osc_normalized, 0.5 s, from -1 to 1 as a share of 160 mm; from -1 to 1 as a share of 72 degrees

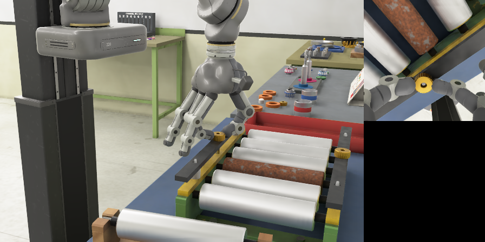R 570 -140 938, 0 0 -100, -52 -86 0, 23, tips 0 -25 157, 30 96 176, 0 21 159, -30 103 173. Base. Camera 995 -951 1248, -52 81 -29, 84 54 1

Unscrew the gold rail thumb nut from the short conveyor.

[0.000, -0.002, 0.037, 0.000, 0.000, 0.005, 0.41, 0.000, -0.094, 0.030, 0.000, 0.087, -0.048, 0.000, 0.140, 0.047, 0.000, 0.059, -0.040, 0.000, 0.000, 0.000]
